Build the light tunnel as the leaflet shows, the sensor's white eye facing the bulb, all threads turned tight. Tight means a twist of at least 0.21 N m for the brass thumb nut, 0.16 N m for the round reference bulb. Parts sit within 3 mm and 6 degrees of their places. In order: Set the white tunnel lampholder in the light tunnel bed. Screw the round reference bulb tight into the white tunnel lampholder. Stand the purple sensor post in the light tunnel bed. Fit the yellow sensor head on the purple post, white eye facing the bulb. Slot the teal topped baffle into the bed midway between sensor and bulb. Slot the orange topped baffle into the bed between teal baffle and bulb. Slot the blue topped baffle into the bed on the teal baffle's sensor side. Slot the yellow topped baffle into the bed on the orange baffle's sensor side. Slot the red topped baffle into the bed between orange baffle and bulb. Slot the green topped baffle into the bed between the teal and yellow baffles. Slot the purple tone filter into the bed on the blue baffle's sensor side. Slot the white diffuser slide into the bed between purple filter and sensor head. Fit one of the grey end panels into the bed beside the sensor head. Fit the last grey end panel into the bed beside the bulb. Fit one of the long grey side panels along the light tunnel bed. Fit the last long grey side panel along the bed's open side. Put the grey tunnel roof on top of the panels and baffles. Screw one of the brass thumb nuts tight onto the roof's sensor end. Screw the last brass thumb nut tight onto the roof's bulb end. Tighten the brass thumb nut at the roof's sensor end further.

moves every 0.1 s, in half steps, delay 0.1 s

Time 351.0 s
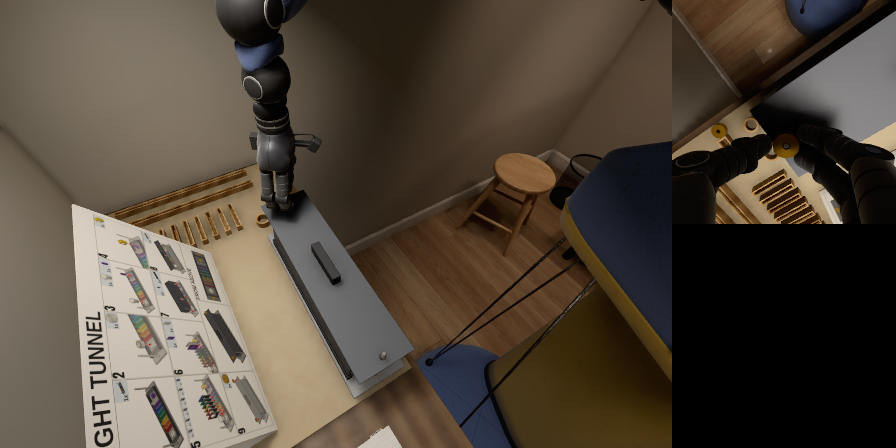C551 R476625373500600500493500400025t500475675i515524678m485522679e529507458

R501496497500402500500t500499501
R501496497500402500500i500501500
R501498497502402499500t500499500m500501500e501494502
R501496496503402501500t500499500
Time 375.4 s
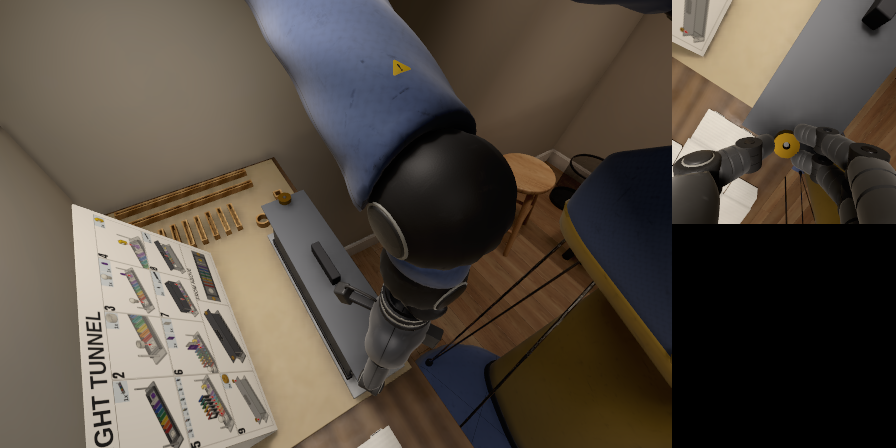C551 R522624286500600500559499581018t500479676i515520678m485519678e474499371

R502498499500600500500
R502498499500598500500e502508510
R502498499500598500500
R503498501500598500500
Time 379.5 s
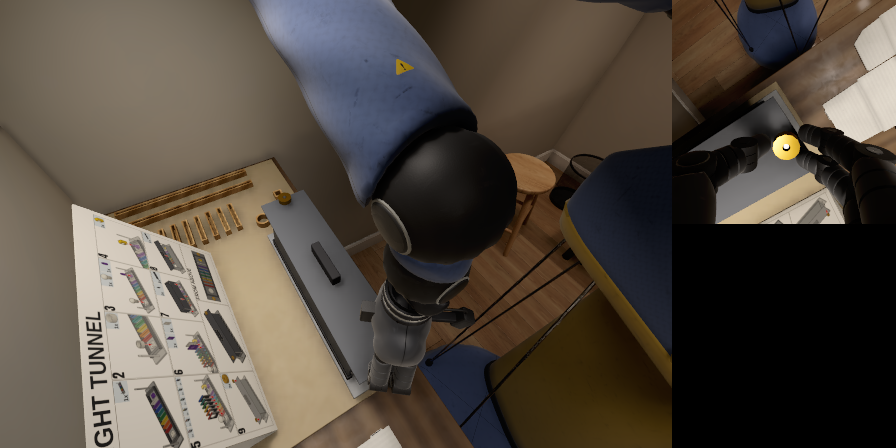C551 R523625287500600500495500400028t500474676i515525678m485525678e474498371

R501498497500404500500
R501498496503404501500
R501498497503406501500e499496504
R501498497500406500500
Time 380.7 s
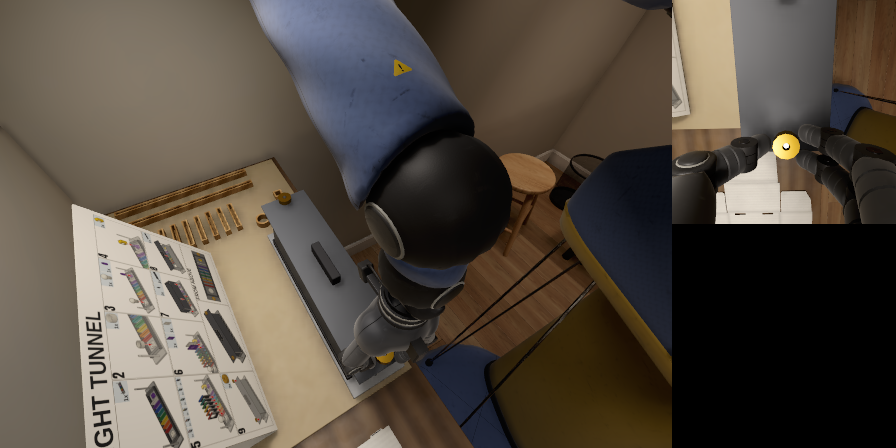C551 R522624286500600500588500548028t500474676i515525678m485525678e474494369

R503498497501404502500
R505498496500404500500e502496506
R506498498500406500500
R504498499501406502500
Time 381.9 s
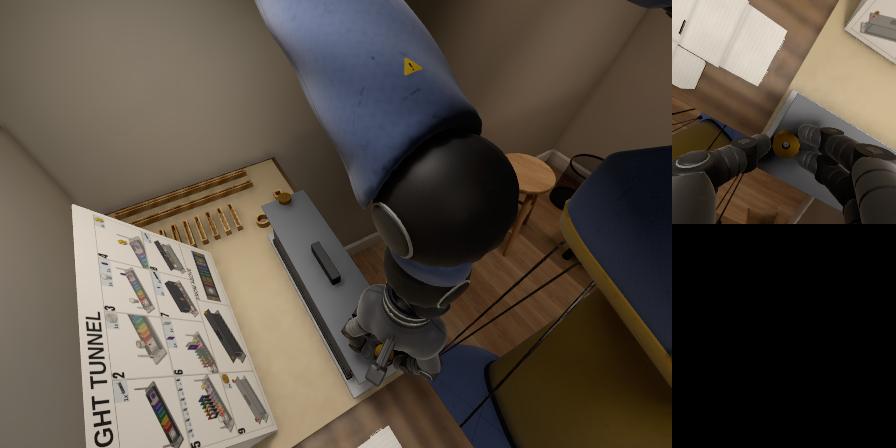C551 R523624286500600500413500549028t500474676i515525678m485525678e474490367

R502498499501410502500t500504500m500495500
R504498499500444500500t500499500i500499500m500499500
R502498499500480500500t500508497i500494498m500495498
Rt500516494i500487496m500489496
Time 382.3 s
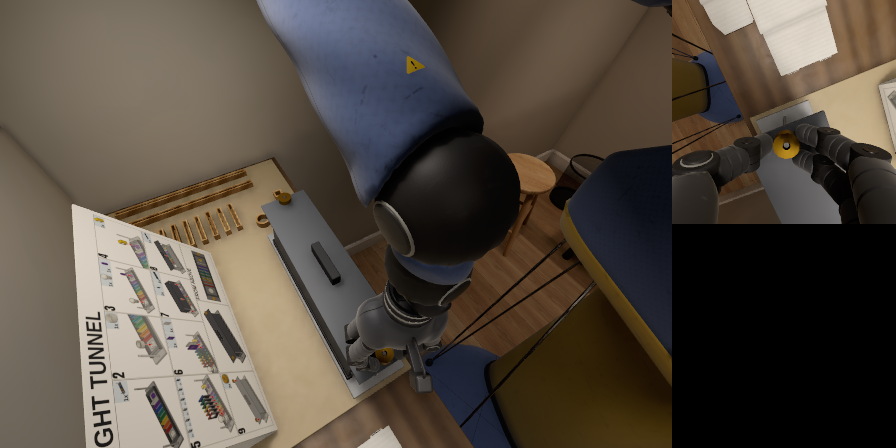C551 R523624286500600500400500493022t500477677i515522678m485521678e474489367

Ri500487495
R503498497502506499500t500515494m500489496
R503498497500540500500i500488496e503498501
R503496497500576500500t500514495m500490497
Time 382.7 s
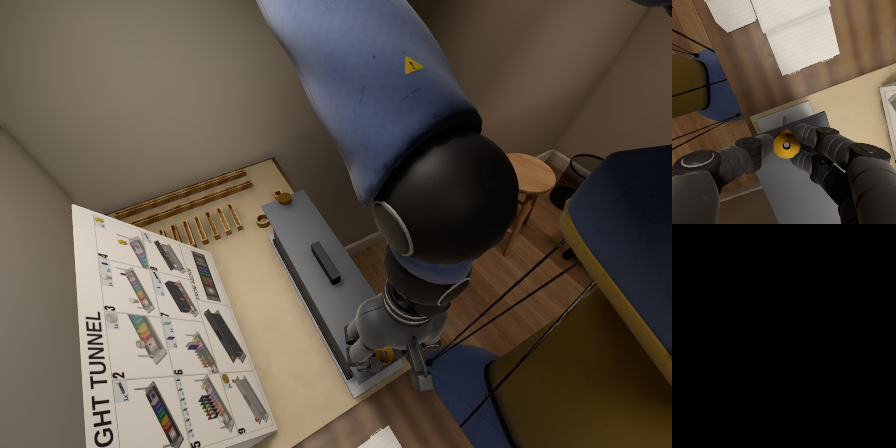C551 R523625286500600500400500493018t500479676i515520678m485519677e474489367

R503496497500592500500t500515494i500487495m500489496
R501498496500594500500t500518493i500485495m500487496
R501498496500596500500t500519492i500484494m500486495e500506511
R501496497500596500500t500520492i500483494m500486495
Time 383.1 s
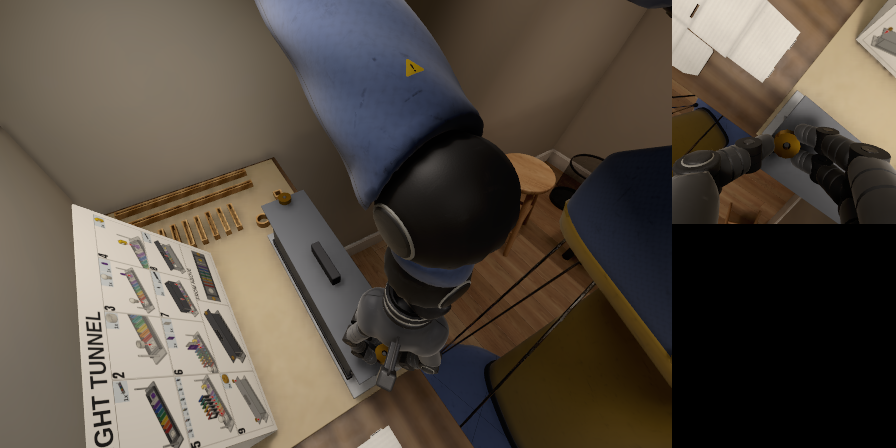C551 R523625286500600500414500552018t500479676i515520678m485518677e474490367

R499496498500596500500i500484494
R499498498500596500500m500487495e501506515
R499498498498596501500
R499496498500594500500t500519493i500486495m500488496
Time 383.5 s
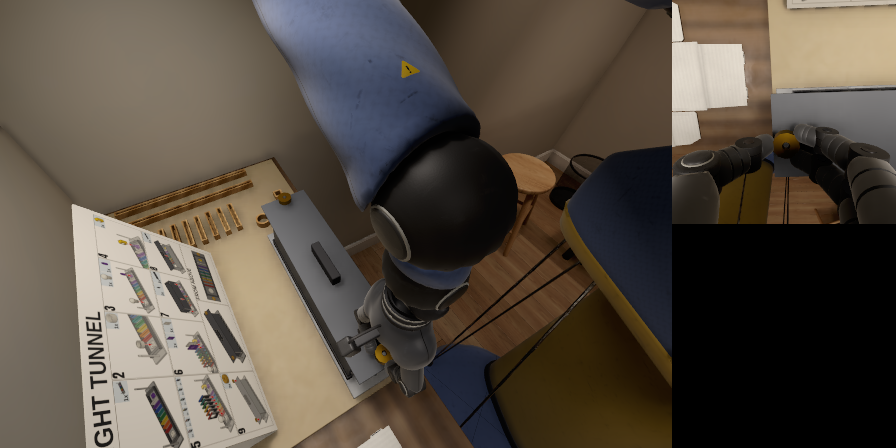C551 R523625286500600500469500595018t500479676i515520678m485518677e474491367

R499496498500594500500e502504510
R500498500500596500500
R500498500500596500500t500517493i500487495m500489496
R501498502500596500500e502506512
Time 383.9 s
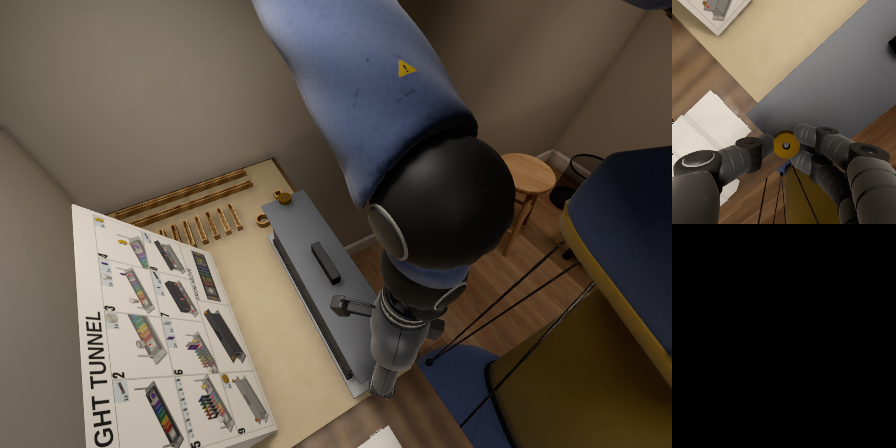C551 R522625286500600500538500592018t500479676i515520678m485518678e474493368

R501498502500596500500t500516493m500490496
R501498502500596500500
R501498502500594500500t500516494i500488496e502506512
R501496504500594500500
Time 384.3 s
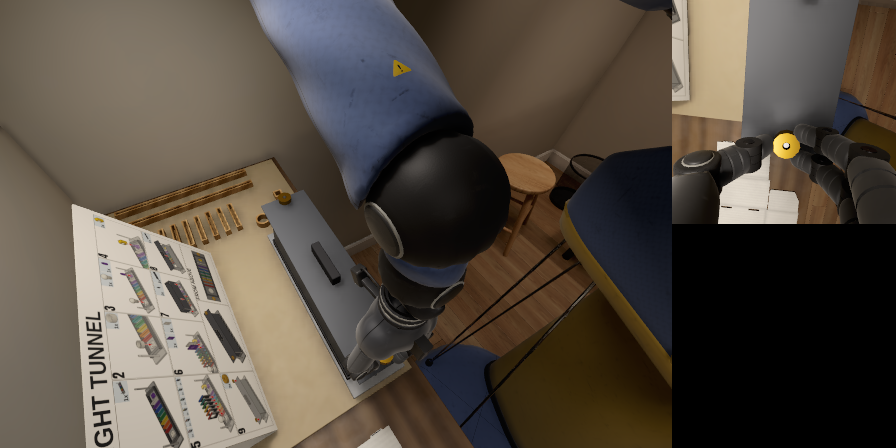C551 R522625286500600500589500545018t500479676i515520678m485518678e474494370

R503496503500596500500t500517493i500487495m500489496
R503498503500596500500e502508510
R503498503500596500500
R505498502500594500500
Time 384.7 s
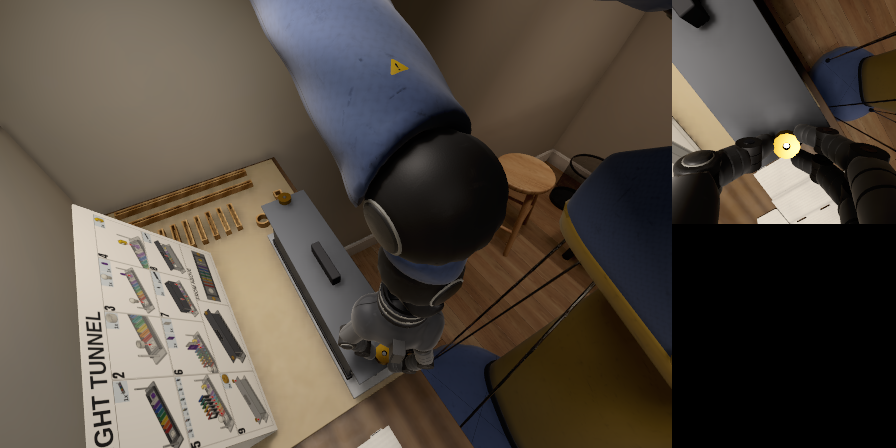C551 R522625286500600500597500476018t500479676i515520678m485519678e474495371

R505498502500594500500e502504510
R504498501502596499500
R506496500502596499500
R506496500500594500500t500517493i500486495m500487495
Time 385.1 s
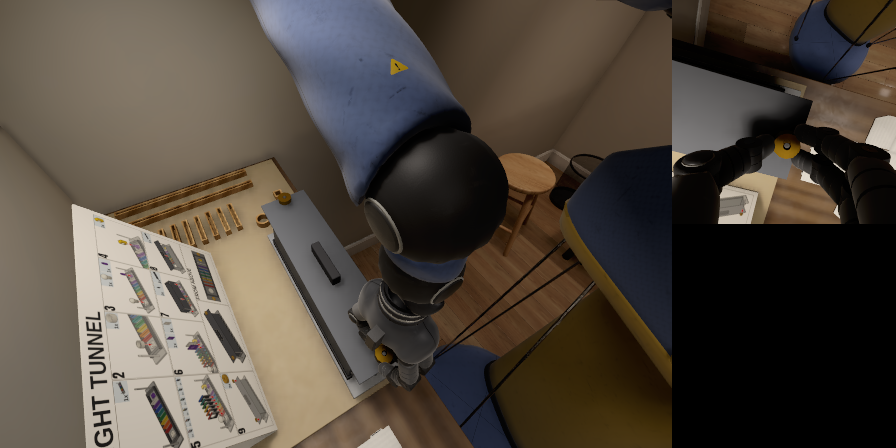C551 R522625287500600500558500419018t500479676i515520678m485519678e474496371

R506498500500594500500e500504513
R506496500500596500500
R506496498500596500500
R506498498500596500500e500508513
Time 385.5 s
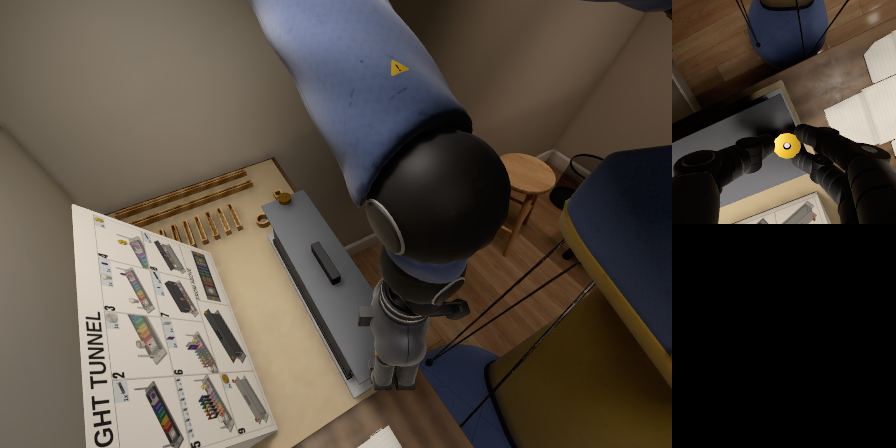C551 R522625287500600500492500400018t500479676i515520678m485519678e474498371

R506496498500584500500t500511496i500490497m500492497
R505496496500548500500t500503499i500498499m500498499
Rt500499500i500501500m500501500
Rt500498500i500502500m500502500
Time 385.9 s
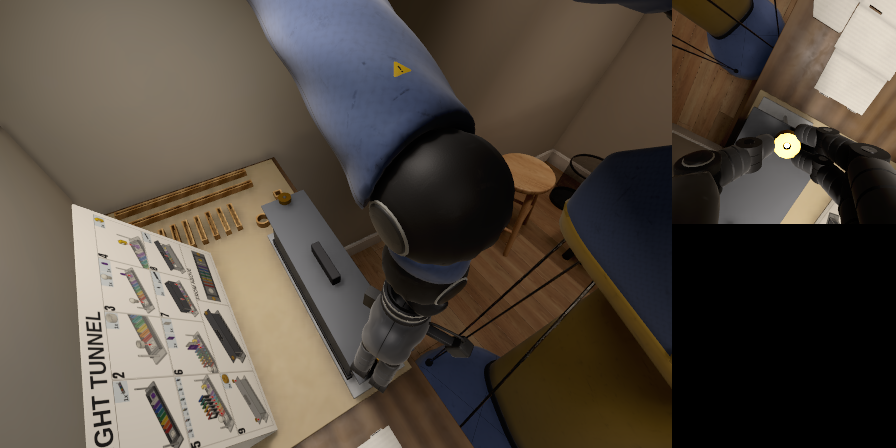C551 R523625287500600500440500420019t500479676i515521678m485519678e474499371

Rt500497500i500503500m500503500
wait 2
R502498499
hold
Rm500501500
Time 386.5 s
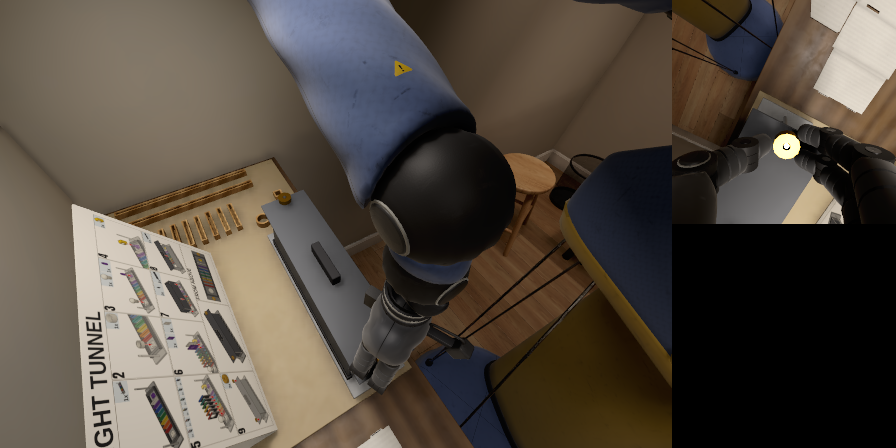C551 R523625287500600500440500420026t500475676i515524678m485523678e474499371

Rt500499500
Rm500502500
hold
R501498497500488500500
R501498497500454500500e503496508
R502498499501422502500t500499500
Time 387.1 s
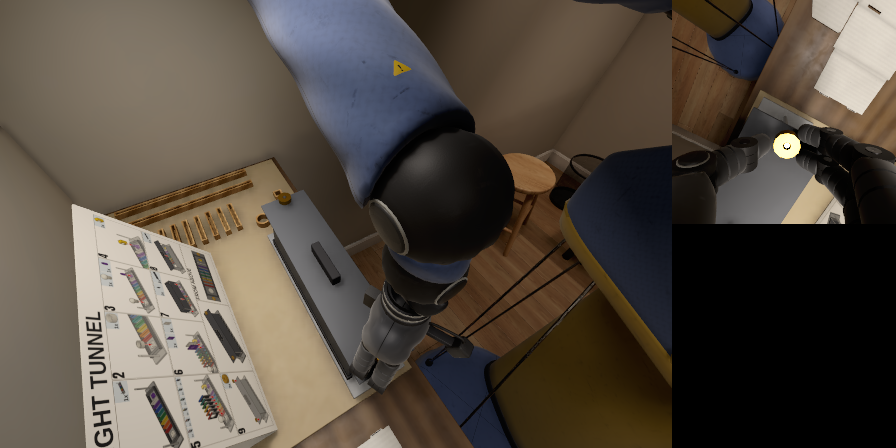C551 R523625287500600500442500418028t500474676i515524678m485525678e474499372

R502498499501408502500
R501498497500404500500e502494512
R499498498500404500500
R499498498501404502500
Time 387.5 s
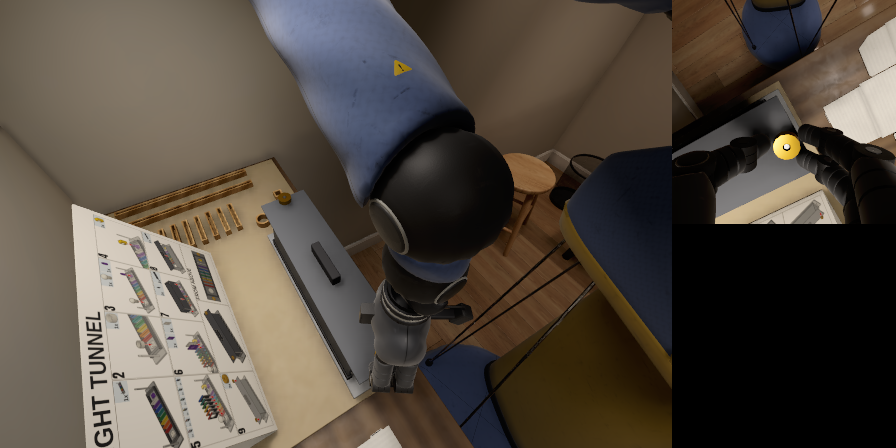C551 R523625287500600500502500400029t500473676i515524678m485525678e474498371

R501498497503406501500e499496504
R501498497502406499500
R501498496500404500500e503492508
R503498497500404500500
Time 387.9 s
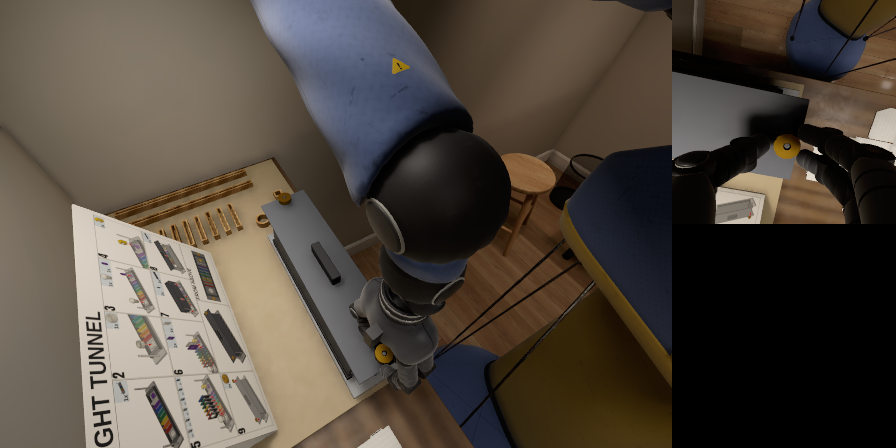C551 R522625287500600500566500425029t500473676i515524678m485525678e474496371

R503498497501406502500
R502498495501406502500
R501498496501404502500e501494504
R501498497500404500500
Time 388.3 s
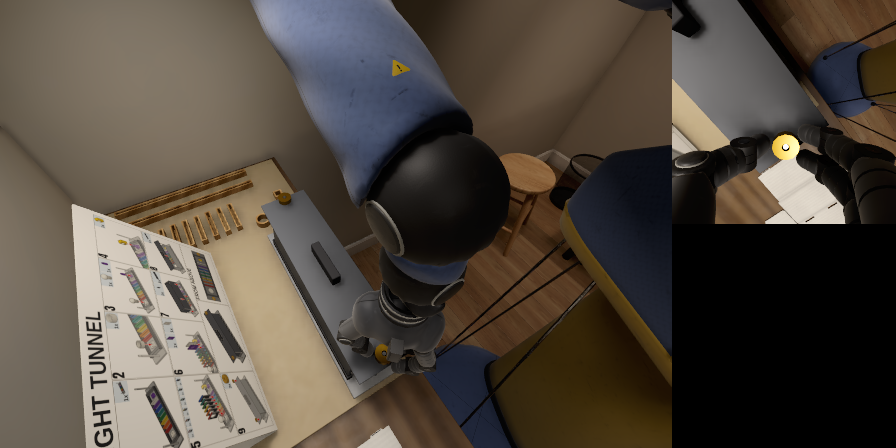C551 R522625286500600500599500486029t500473676i515524678m485525678e474496370

R503498497502404499500
R505498496503406501500e498494501
R505498496501406502500
R503496497500406500500e503492503
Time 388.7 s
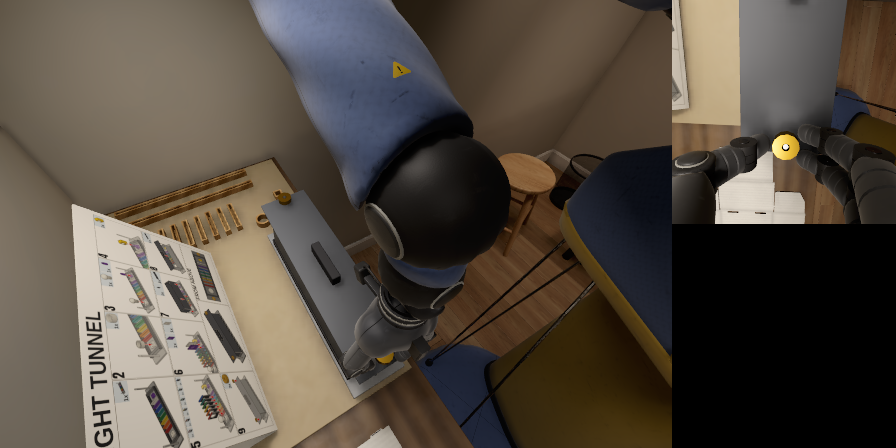C551 R522625286500600500584500554029t500473676i515524678m485525678e474494369

R503498497500404500500
R504498499500404500500
R506498498500406500500e502496506
R506498498500406500500
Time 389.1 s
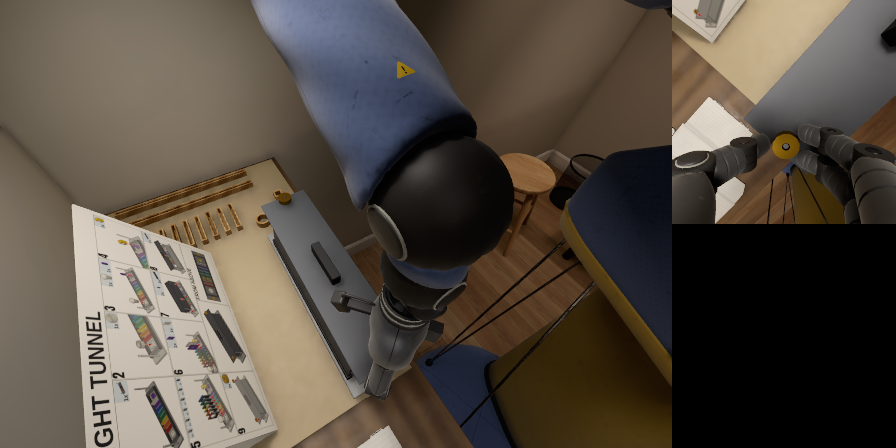C551 R522625286500600500529500596029t500473676i515524678m485525678e474493368

R506498498501404502500
R506498498501404502500e501496504
R504498499500406500500
R504498499502406499500e501494508
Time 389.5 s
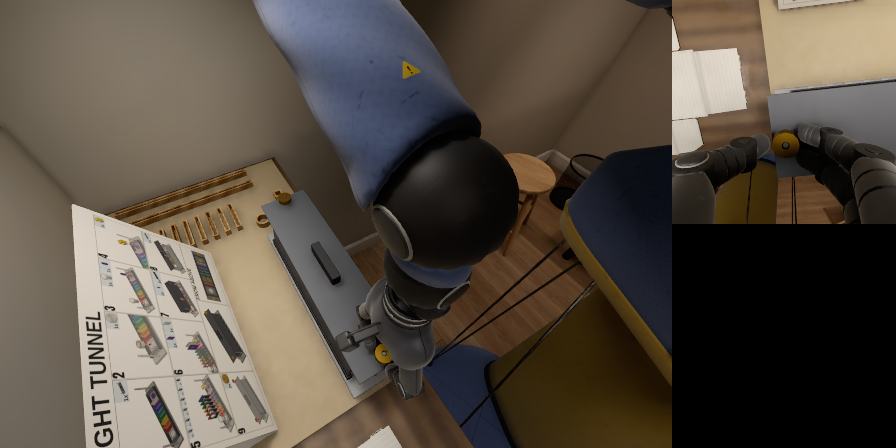C551 R523625286500600500460500591029t500473676i515524678m485525678e474491367

R503498501502404499500
R504498499501404502500i500499500e501492504
R504498501500406500500t500504500i500495500m500495500
R503496501500406500500
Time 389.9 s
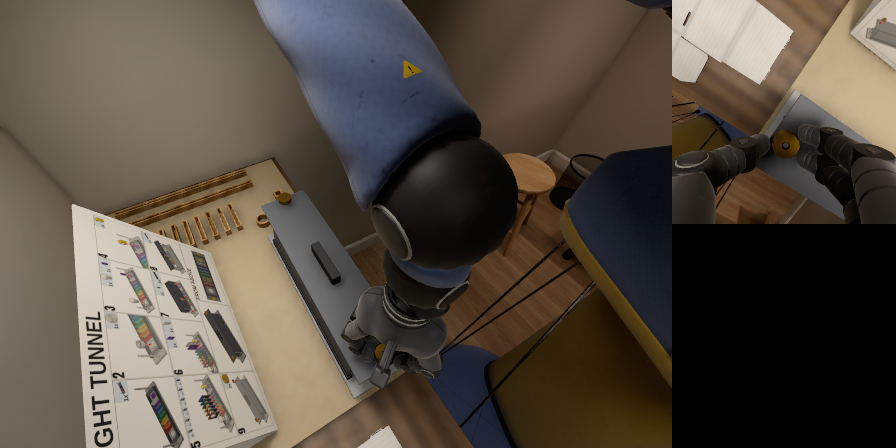C551 R523625286500600500410500543029t500473676i515524678m485525678e474490366

R502498499500422500500t500504500i500495500e503496508
R502498499500458500500t500504500i500500499m500496500
Rt500506498i500494498m500496499
Rt500514494i500487495m500490496
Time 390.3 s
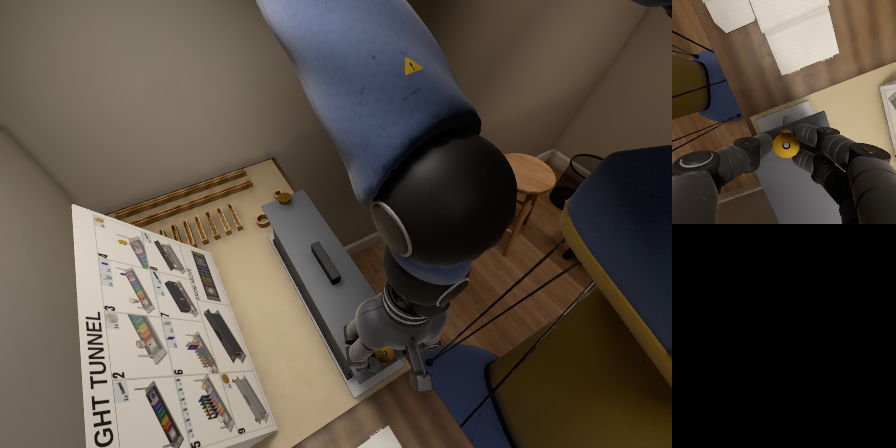C551 R523625286500600500400500492022t500477677i515522679m485521678e475488366

Rt500516493i500485495m500488495
R503498497501518502500t500513495i500488496m500490496
R503496497500556500500t500513495i500487496m500490497
R502496495500584500500t500514495
